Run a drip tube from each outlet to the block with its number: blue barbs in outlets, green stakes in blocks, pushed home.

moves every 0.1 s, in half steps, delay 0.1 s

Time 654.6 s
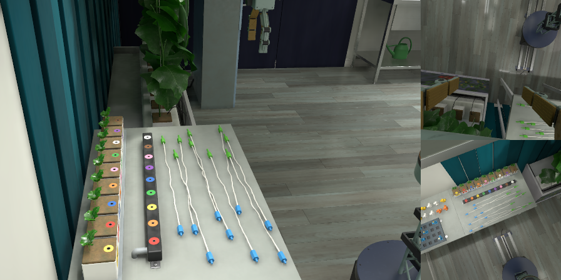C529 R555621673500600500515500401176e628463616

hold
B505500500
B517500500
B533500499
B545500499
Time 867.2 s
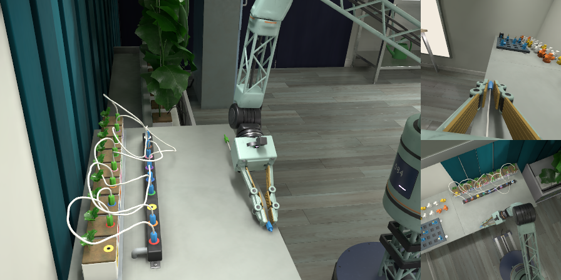C529 R544683469515550415402500482016e556525541

hold
hold
hold
R498490500502500500500
R494478500506498500500
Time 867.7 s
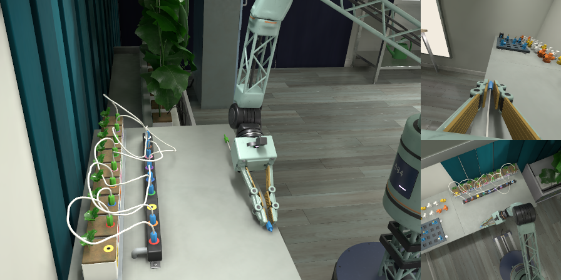C529 R544683469515550415402500482015e556525541

R480466501517490504500
R459460500531482509500
R436462502546474511500
R420468502556470517500
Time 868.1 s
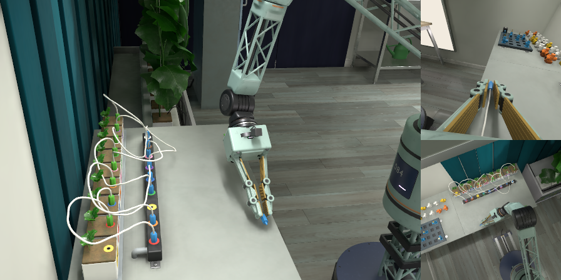C529 R537675470522566428404500471015e565511533

R412472502557470523500
R410474502554472526500
R410474502551472531500
R410474502551472532500
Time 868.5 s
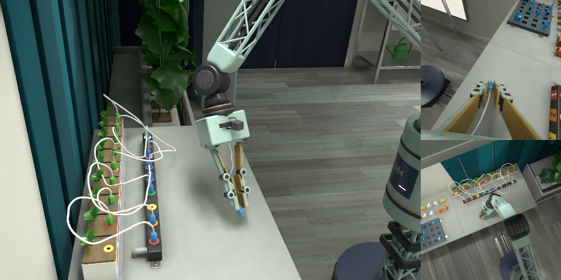C529 R518669471522590462413501451015e573502517

R412476502550472535500
R409476500549472537500
R410476502545472540500
R412478502543472541500
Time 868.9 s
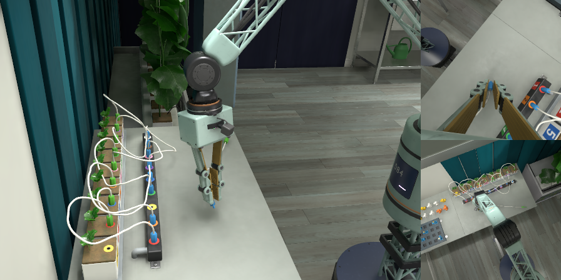C529 R500664472505600495424501435015e579500502

R418484502539474542500
R424488501535476541500
R428490500531476540500
R426500500528478536500
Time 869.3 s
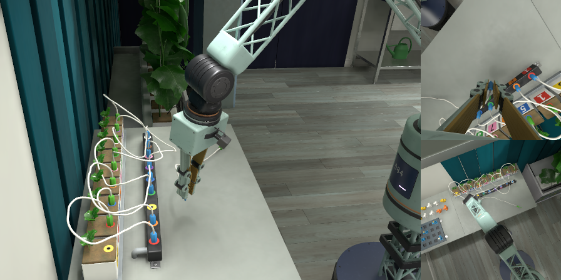C529 R484661473479596517437500422015e582500492

R423512499525480533500
R423522497520482532500
R443524494514488523500
R467522494
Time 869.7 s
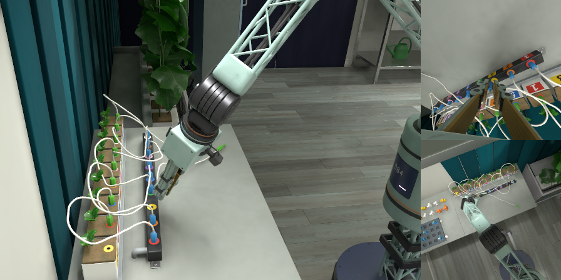C529 R469665472460588526447500415014e579507485

R485514498501498506500
R494508501
R498502500
hold
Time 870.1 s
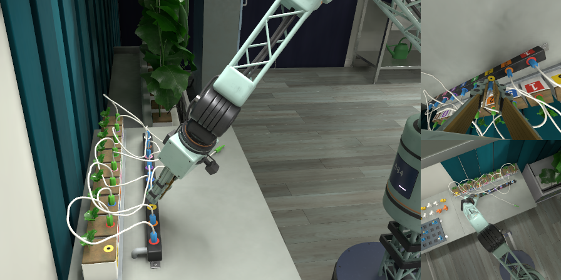C529 R467667472457586526447500415014e578509484

hold
hold
hold
R500510502
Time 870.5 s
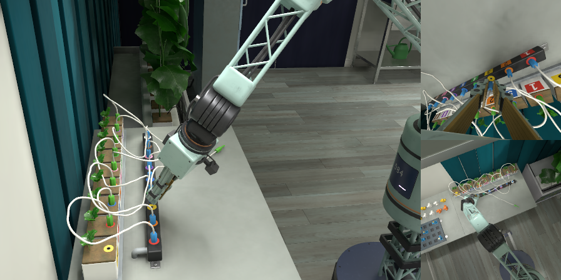C529 R467667472457586526447500415014e578509484

R500518502
R500522502
R500518500
R500522500500498500500
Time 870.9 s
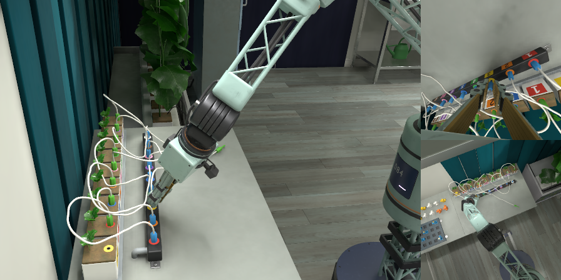C529 R467670472457586526447500415015e577511484

R500530500500498498500
R500532500499500496500
R500536500496500493500
R502534500
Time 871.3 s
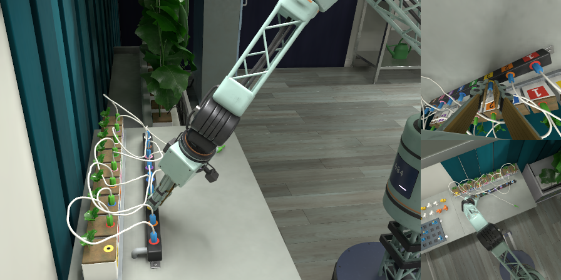C529 R467673472457586527447500415015e576513483

R500536502
hold
R500534502
R500524502499500494500
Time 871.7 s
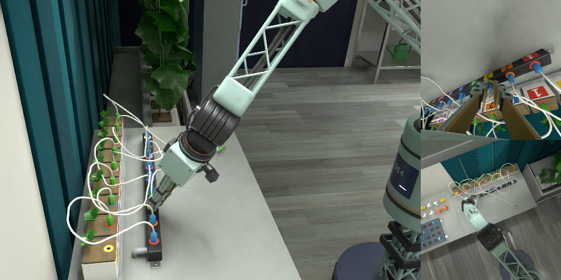C529 R467673472457586526448500415015e576513483

R500514502499500496500
R500506502500500498500
R500502502500500500500
R500500500
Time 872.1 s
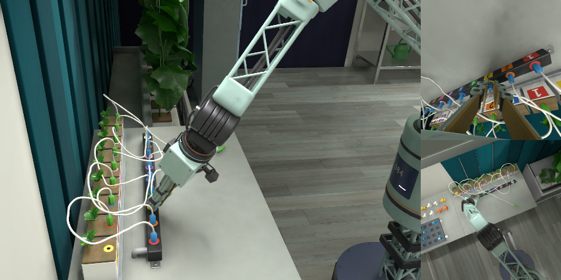C529 R467673472457586526448500415015e576513483

hold
hold
hold
hold
